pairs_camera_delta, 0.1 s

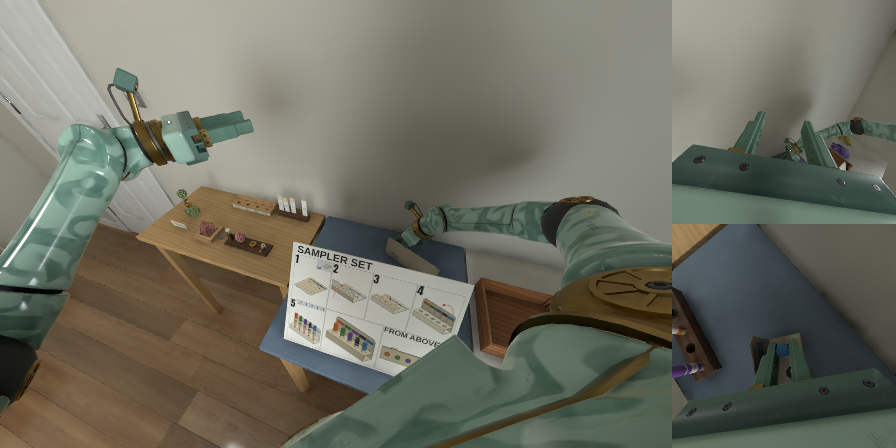R 225 60 824, -35 35 87, 71 -50 49, 15. L -175 -187 414, 85 -40 35, 53 56 -63, 50. Base. Head -28 45. Camera 697, 0 -71 -71

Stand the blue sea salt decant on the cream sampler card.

R: position x=+0 y=+3 z=+4 rotation rx=+0.0 ry=+0.0 rz=+0.0 grip=-7 | L: position x=+0 y=+0 z=+0 | base forward=+0 left=+0 turn_left=+0.0 | head pan=+0.1 tilt=+0.0
